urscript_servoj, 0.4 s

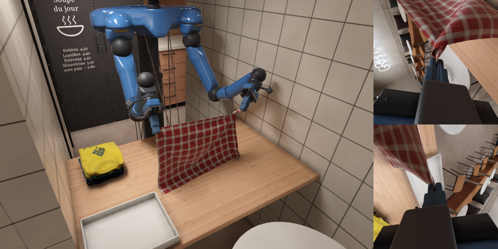R joints 1 23 126 -6 -104 -94, 608 -244 306, 69 -11 -71, 72 4 69, 2. L joints 20 29 104 61 -103 -158, 613 210 304, 43 -75 -50, 4 57 -82, 2. Torso joints 667. Base. Camera 1379 -525 829, -75 41 -52, 48 88 1
servoj([0.0088, 0.4055, 2.1917, -0.1116, -1.8224, -1.6423]) # right
rq_move(250) # right
servoj([0.3543, 0.4988, 1.8098, 1.0688, -1.8040, -2.7493]) # left
rq_move(250) # left
set_torso([0.667])
set_base([0.000, 0.000, 0.0000])

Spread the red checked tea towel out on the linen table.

servoj([0.0087, 0.2885, 2.2714, -0.1151, -1.8456, -1.6493]) # right
rq_move(255) # right
servoj([0.3616, 0.3628, 1.9549, 1.0007, -1.8305, -2.6671]) # left
rq_move(255) # left
set_base([0.000, 0.000, 0.0003])
